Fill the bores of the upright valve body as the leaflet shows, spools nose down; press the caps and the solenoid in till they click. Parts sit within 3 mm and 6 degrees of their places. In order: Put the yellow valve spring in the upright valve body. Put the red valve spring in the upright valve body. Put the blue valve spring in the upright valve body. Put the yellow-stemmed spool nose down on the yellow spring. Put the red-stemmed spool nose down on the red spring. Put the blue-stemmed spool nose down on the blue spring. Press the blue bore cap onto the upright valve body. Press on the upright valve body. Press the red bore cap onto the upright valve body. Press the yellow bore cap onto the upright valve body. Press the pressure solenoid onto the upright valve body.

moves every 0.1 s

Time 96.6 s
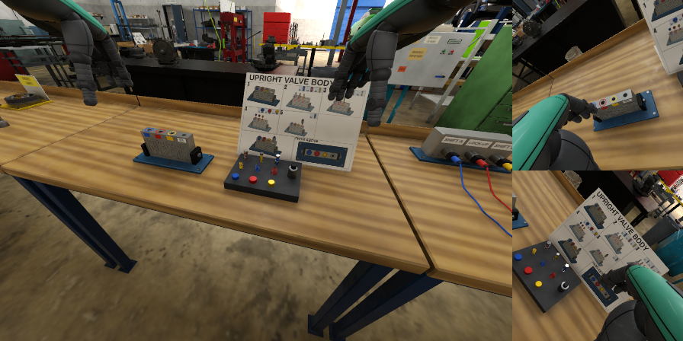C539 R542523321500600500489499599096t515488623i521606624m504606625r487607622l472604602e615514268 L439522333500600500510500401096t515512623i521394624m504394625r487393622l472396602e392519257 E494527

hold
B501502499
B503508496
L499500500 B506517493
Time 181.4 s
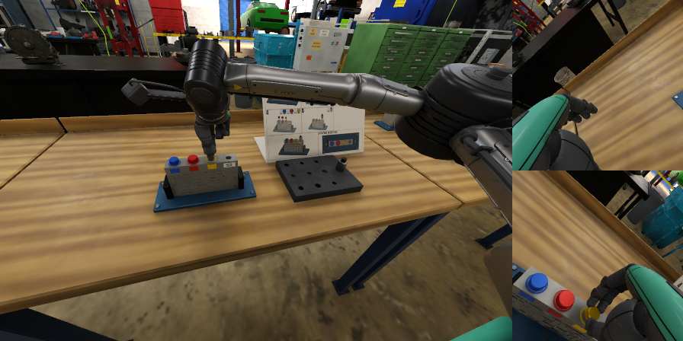C540 R477564339500600500475500597011t515533624i524560625m506560625r490543556l478542551e569519305 L406521301500600500525500403096t515512623i521394624m504394625r487393622l472396602e380525217 E485528

R500508500e500500500
R500508500
R500508499
R500510500
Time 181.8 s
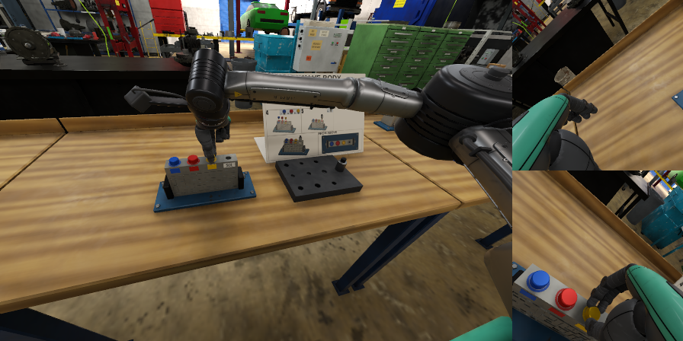C539 R477565340499600501475499597011t515533624i524559625m506560624r490543556l478542551e569519306 L406521301500600500525500403096t515512623i521394624m504394625r487393622l472396602e379525218 E485528

R500509500
hold
R500504500
R500499500
R500497500
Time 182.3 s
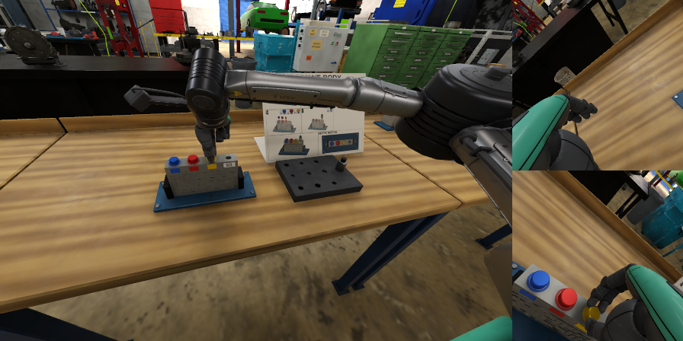C540 R477565339500600500475500597011t515533624i524559625m506560624r490543556l478542551e569519305 L406521301500600500525500403096t515512623i521394624m504394625r487393622l472396602e380525218 E485528

R500495500
hold
hold
hold
Rt501509497i499495498m500495498
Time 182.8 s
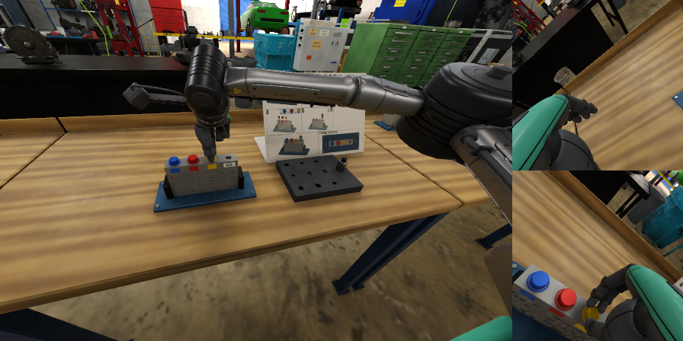C540 R477565339500600500475500597012t515533624i524559625m506560625r490543556l478542551e569519305 L406521301500600500525500403096t515512623i521394624m504394625r487393622l472396602e380525217 E485528

R500495500t501500500i500501500m500499500
Rt500499500m500501500
Rt500499500i500502500m500502500
Rt500496500i500505500m500505500r500499501l500499501
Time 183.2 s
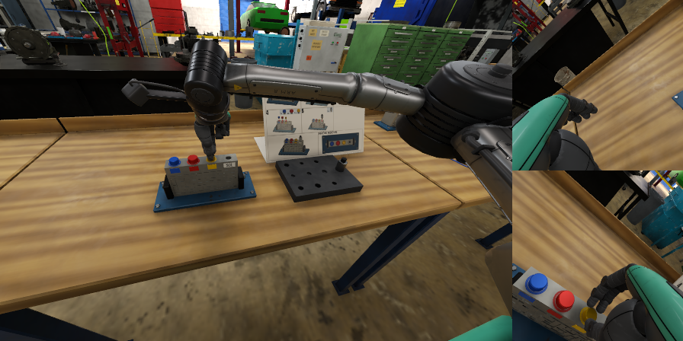C540 R477563339500600500475500597014t515532624i524561625m506562625r490543556l478542551e569518305 L406521301500600500525500403096t515512623i521394624m504394625r487393622l472396602e380525218 E485528

R501500499t500490500i500510500m500510500r500499502l501498503
R502492499t500489500i500512500m500511500r500498506l500498505
R507484501r500499504
R522483504
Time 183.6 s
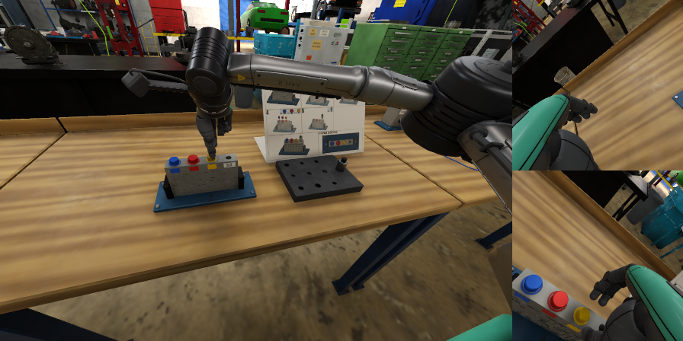C540 R479559340500600500475500597037t515521624i524573625m506573625r490541561l478539556e570517304 L406521301500600500525500403096t515512623i521394624m504394625r487393622l472396602e380525218 E485528

R537487508500501500500r500500502l501500502
R548491511
R552495512499501500500r500500502
R553497512499501500500r500500502l500500502
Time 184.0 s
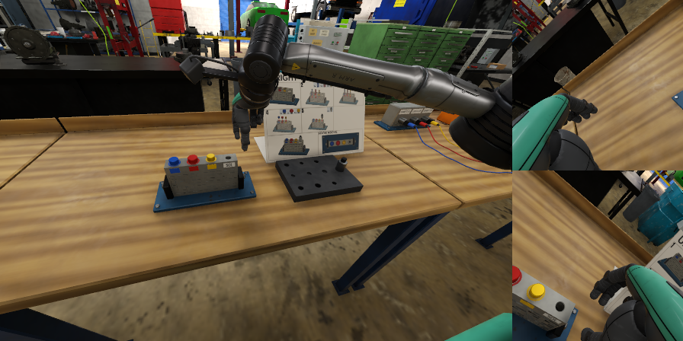C540 R500556345499600500477500597038t515520624i524574625m506573625r490541563l479539558e586518300 L406521301500600500525500403096t515512623i521394624m504394625r487393622l472396602e379525217 E485528

R553499512r500500502
R553501512500502500500r500500502
R554502512e535507477
R554503512499502499500r500499501
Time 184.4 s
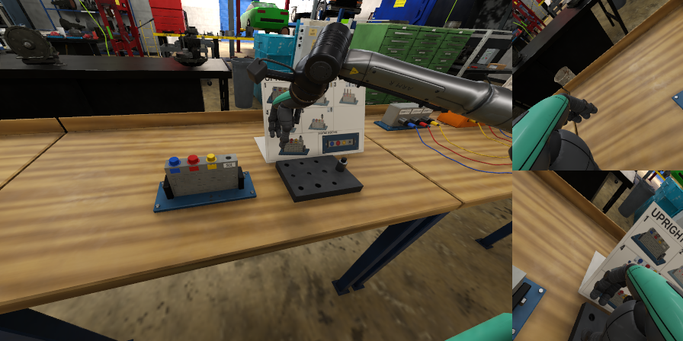C540 R523556350499600500479500598038t515520624i524574625m506573625r490541565l478539559e603522291 L406521301500600500525500403096t515512623i521394624m504394625r487393622l472396602e380525217 E485528

R553505511499502499500
R553507511500502500500
R552508512500502500500
R552509512500502500500
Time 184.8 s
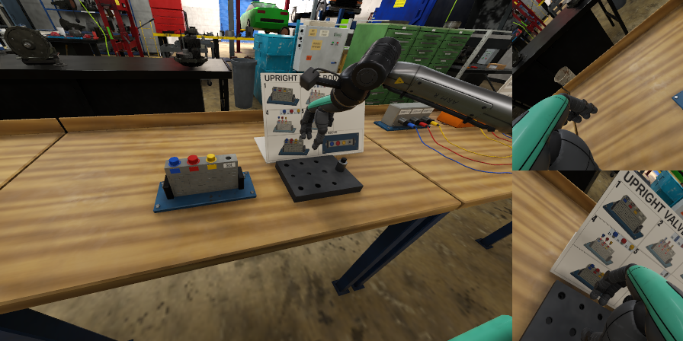C540 R545559356500600500482500598038t515520624i524574625m506573625r490540566l478539559e615527280 L406522301500600500525500403096t515512623i521394624m504394625r487393622l472396602e379525217 E485528

R552512512
R551515511500502500500
R549519510
R545524510
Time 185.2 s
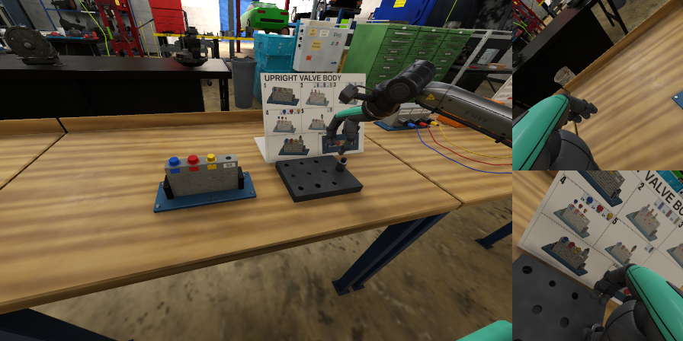C540 R567567361500600500484500599038t515520624i524574625m506573625r490540566l478539559e622532271 L406522301500600500525500403096t515512623i521394624m504394625r487393622l472396602e379525217 E485528

R539529509500502499500
R525531505
R512531502
R505524501
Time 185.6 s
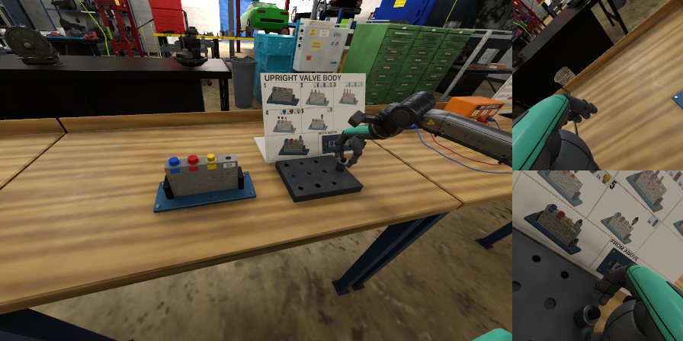C540 R576580363500600499485501599038t515520624i524574625m506573625r490540566l478539559e624535266 L406522301500600500525500403096t515512623i521394624m504394625r487393622l472396602e379525217 E485528

R501517500
R500508500
hold
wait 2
Rt500504500i499496500m500496500
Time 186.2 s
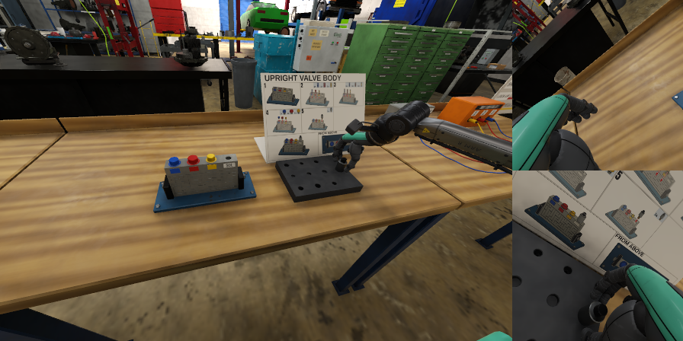C540 R576583363500600500485500599038t515520624i524573625m506573625r490540566l478539559e624535266 L406522301500600500525500403096t515512623i521394624m504394625r487393622l472396602e380525217 E485528

hold
R500499501m500496500
Rt500503500i500497500m500496500
Rt500503501i500497501m500496501
